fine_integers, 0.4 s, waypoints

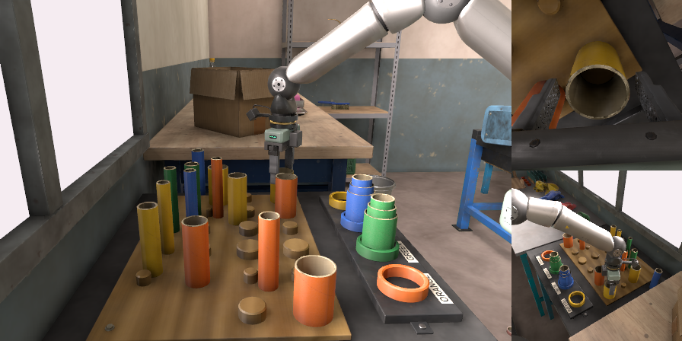R 620 -203 71, 0 0 -100, -50 -87 0, 76. Base. Camera 723 696 363, -4 -95 -30, -100 4 0
62004,-20323,7057,-30338,8099,17,7619,0,0,0

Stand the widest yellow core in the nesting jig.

61966,-20342,7065,-30373,7988,-63,5519,0,-35,0
